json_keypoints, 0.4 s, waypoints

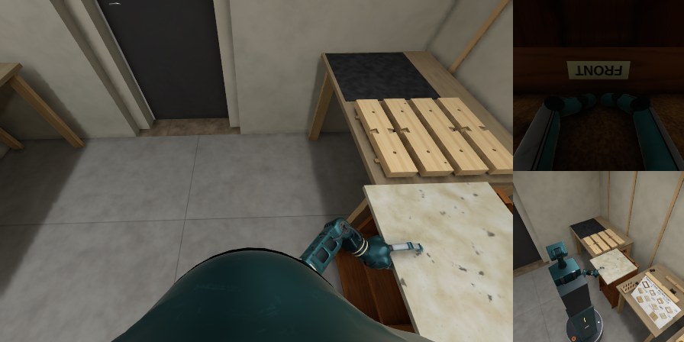R 261 -499 57, -2 -100 0, 87 -2 50, 17, tips 0 -14 149, 11 7 149, -21 12 152. Base. Camera 102 -5 747, 58 -3 -82, -6 -100 0
{"arm": {"points": [262.9, -379.4, 56.9, 244.7, -499.1, 47.5, 276.8, -499.7, 66.0], "thumb": [0.0, -13.6, 149.1], "index": [11.5, 6.6, 148.8], "middle": [-20.5, 11.8, 152.0]}, "base": [0.0, 0.0, 0.000]}

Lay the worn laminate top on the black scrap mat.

{"arm": {"points": [262.8, -378.7, 54.6, 251.1, -498.7, 55.6, 270.4, -498.4, 66.6], "thumb": [0.0, -6.6, 146.2], "index": [1.6, 0.7, 142.9], "middle": [-1.4, 0.8, 142.1]}}
